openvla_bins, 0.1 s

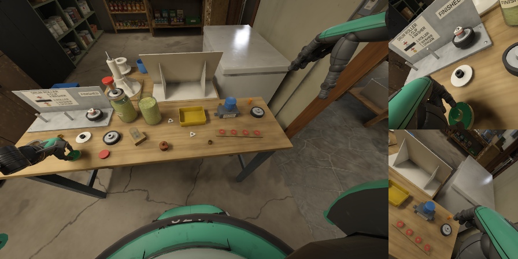R 276 -124 315, -1 59 80, -10 -80 59, 96, tips 15 -12 123, 21 106 124, 4 106 125, -13 107 122, -28 104 102. L -546 106 571, -4 55 83, 45 75 -48, 15, tips 15 -26 124, 15 -68 125, 6 -44 74, -10 -40 66, -22 -39 60. Base. Camera 557, 1 -59 -81

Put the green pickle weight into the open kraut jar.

128 128 128 128 128 128 255 128 128 128 128 128 128 128 128 128 128 128 128 128 128 128 128 128 128 128 128 128 30 128 126 128 128 130 128 128 128 128 128 128 128 128 128 128 128 128 128
